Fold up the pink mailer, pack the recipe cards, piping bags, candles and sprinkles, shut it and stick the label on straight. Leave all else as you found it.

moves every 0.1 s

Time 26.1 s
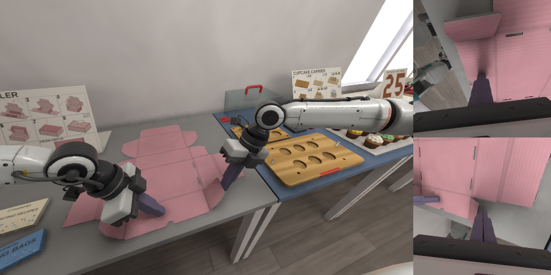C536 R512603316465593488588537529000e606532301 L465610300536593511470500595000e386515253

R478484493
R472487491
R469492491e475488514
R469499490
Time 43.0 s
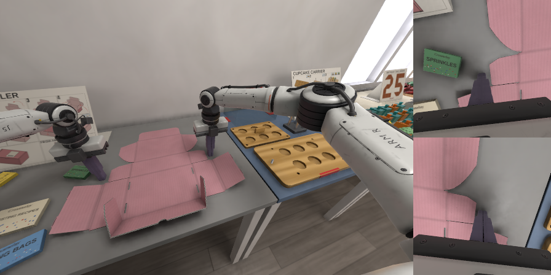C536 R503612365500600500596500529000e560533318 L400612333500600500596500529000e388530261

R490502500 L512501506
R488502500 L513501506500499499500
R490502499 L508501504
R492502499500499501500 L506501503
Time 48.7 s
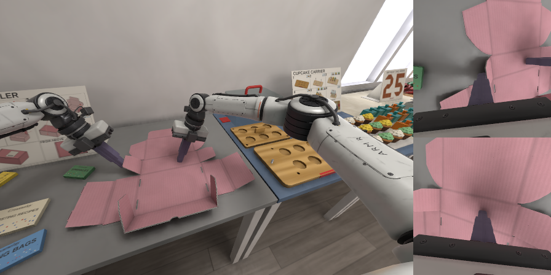C536 R469610354464593490589538524000e555540319 L420602341536593510590463525000e387532261

L528487508
L531491510
L532498510
L530506510
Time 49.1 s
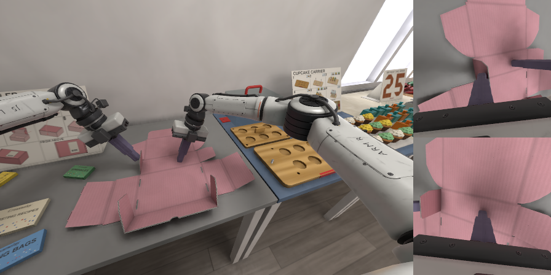C536 R469610354464593490589538524000e555539319 L435597345536593510590463525000e393530265

L526516508
L522522507
L516523505
L509520503
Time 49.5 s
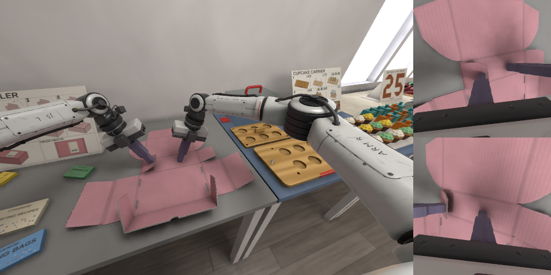C536 R469610354464593490589538524000e555539319 L445605348536593510590463525000e398534270

L504512502
L499502501
L491484498499500503500
R500505500 L482468496498500507500e501476497
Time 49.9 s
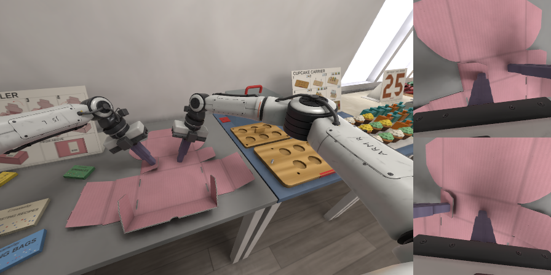C536 R469610354464593490589538524000e555539319 L444605347534593509590465525000e399533270

R500500500 L473463493497500509500e501471495
R501492501 L472467493497500508500
R506475502 L500479500499500501500
R515463504500500499500 L533494509502500494500
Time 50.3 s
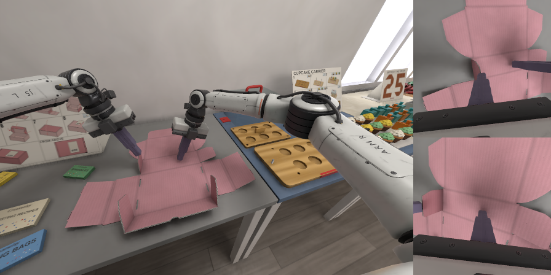C536 R471605355464593490589537524000e557537318 L437591346526596507593473526000e400524268

R531475509500500497500e517482498 L545509512502500491500
R544492513501500496500 L539519511502500492500
R550501514501499496500 L523532507
R551502514501499496500 L508541502
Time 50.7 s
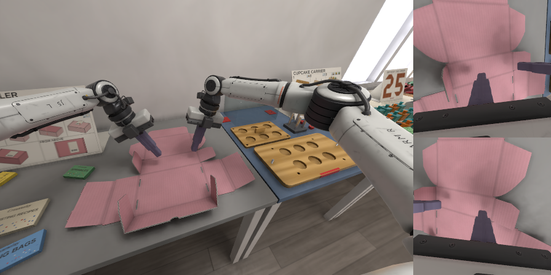C536 R488599359469595491591533525000e567532317 L453599350536593509590463525000e404531273

R550503514500500496500 L501534500
R548505514500500496500e522498495 L499521500
R539514511501500496500 L500512500
R527524507501500497500 L500510500
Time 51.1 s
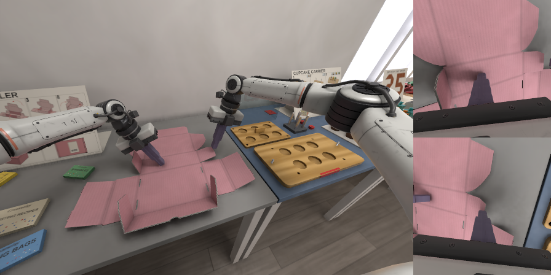C536 R508602365474596492593527525000e577533315 L453610350536593510589463525000e403536273

R514526503 L500506500
R505520502 L499506500500500500500
R500511501
hold
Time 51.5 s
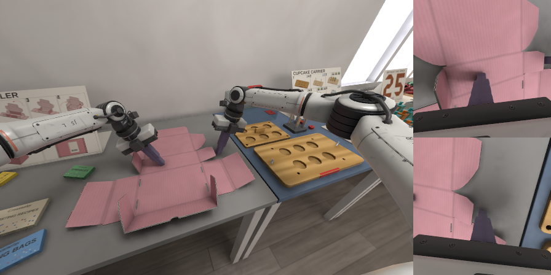C536 R512610366475596492593526526000e579537315 L453610350536593510589462525000e403537273

hold
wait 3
R499501501
hold
hold
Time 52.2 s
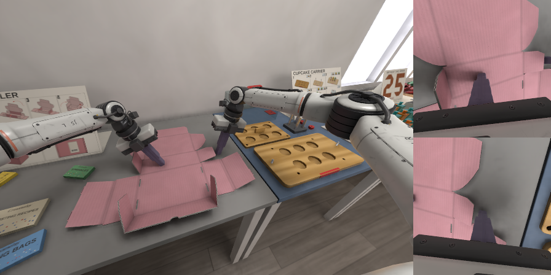C536 R512610366475597493593526526000e578537316 L453610350537593510589462525000e403537273

hold
R495500499
R491500498
R491499498
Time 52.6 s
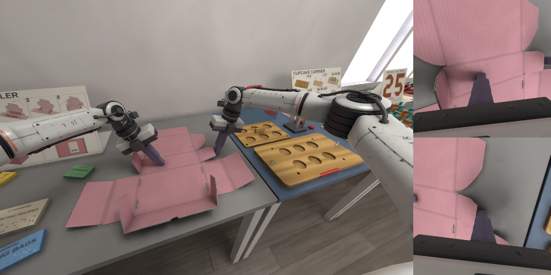C536 R509610365475597493593526526000e577537316 L453610350537593510589462525000e403537273

R493498498
R494495499499500502500
R492492499498500506500
R491491498498500508500
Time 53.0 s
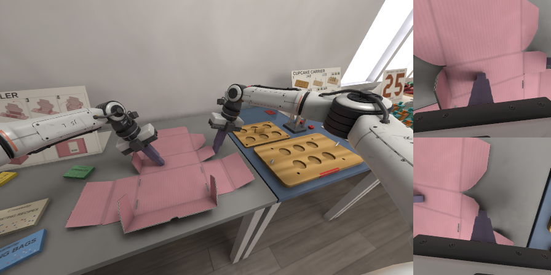C536 R507607365470595491592531525000e577537316 L453610350536593510589462525000e403537273

R489490497498500508500
R486488497498500505500
R484487496
R481485495500500501500e491490502
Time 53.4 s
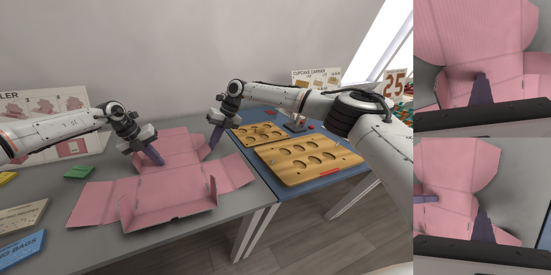C536 R501601363464593490590537524000e577536316 L453610350536593510589462525000e403537273

R477485494
R473488493
R470492493
R469499492
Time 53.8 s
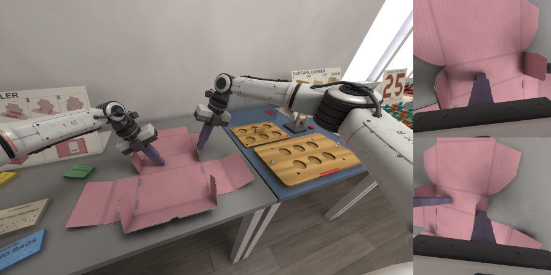C536 R489597360464593490590537524000e571533317 L453610350536593510589462525000e403537273

R469507492
R473516493e481505503
R478522494e485507502
R484523496e488510502
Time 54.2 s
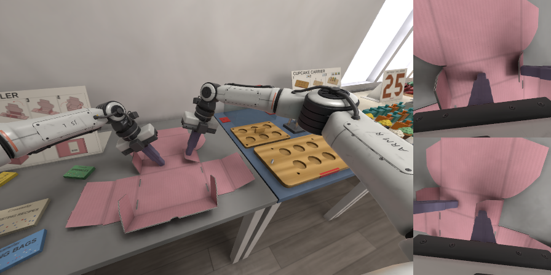C536 R479603357464593490590537524000e563535318 L453610350536593510589462525000e403537273

R490520498e492508501
R495512499e496505500 Le501499501
R500501500500500499500
R509484503501499494500
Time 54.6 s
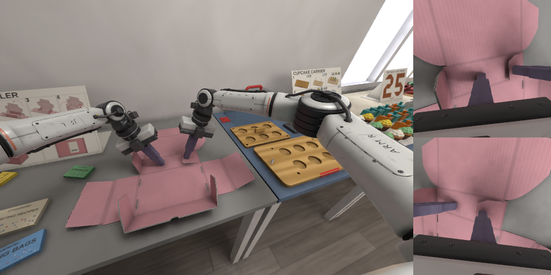C536 R477607356466593490590536524000e560537318 L453610350537593510589462525000e403536273

R518469506503499489500 L500504500
R528462509504500486500 L499497500
R533465510504500484500 L499487500
R522478507502500487500 L500470500
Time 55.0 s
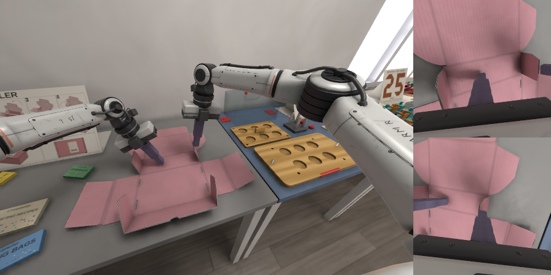C536 R489591360486599495595515526000e558526317 L453606350536593510589463525000e403535273

R508491503499500492500 L499458499
R502498501498499494500 L494456497499500502500
R501499501498499494500 L488462493497500505500
R501498501498500494500 L478474486494501511500
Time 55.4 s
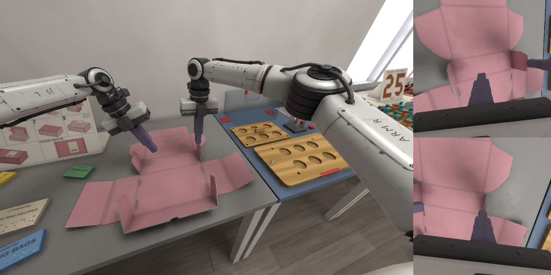C536 R490590360495600492596507527000e551525316 L449588347531595507591469526000e403525271

R501498501498500495530 L468485480491501517530e511477500
R501498501498500495500 L464490478490501520500
R501498501499500495500 L465492479490501520500
L477496486494500512500
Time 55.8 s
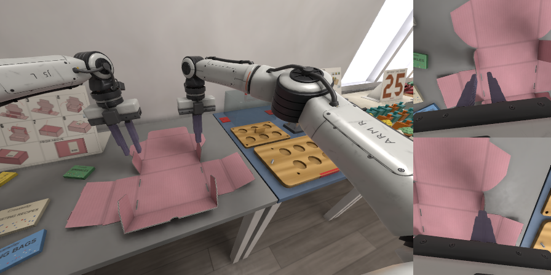C536 R491589361502599490596500526004e543525315 L434584339504600494596498527030e408517271

R500500500500500499500 L492499495498500504500
hold
hold
hold
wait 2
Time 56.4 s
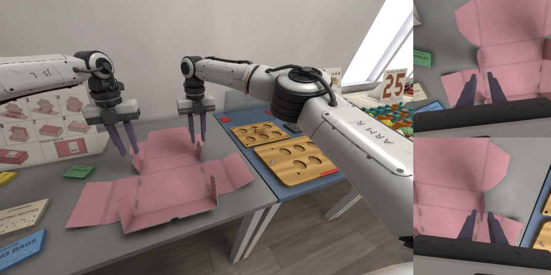C536 R491589361503599490596500526030e542525315 L433584338502600493596500527030e408517271

hold
R501500500 L501501500
hold
hold
hold
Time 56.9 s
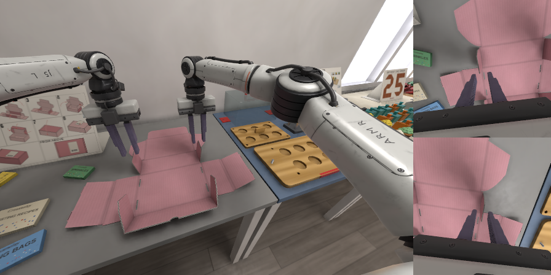C536 R491589361503599490596500526030e543525315 L434584338502600493596500527030e408517271

R499514500
R499528500e502510502
R500534500e501511503
R500530500500500500470
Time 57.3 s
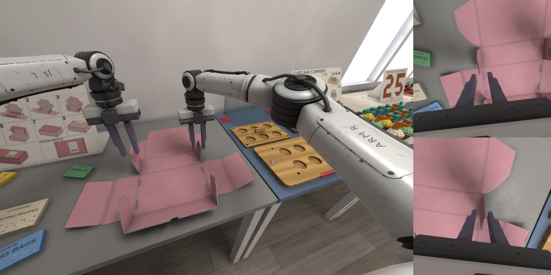C536 R491599361503599489596500526030e543529316 L434584338502600493596500527030e408517271

R500519500
hold
hold
hold
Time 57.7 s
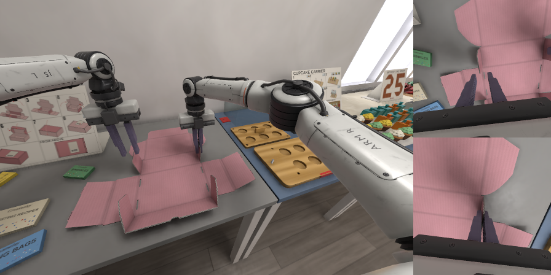C536 R491604361503599490596500526002e543531316 L434584338502600493596500527030e408517271

hold
hold
R499500500
R498501500
hold
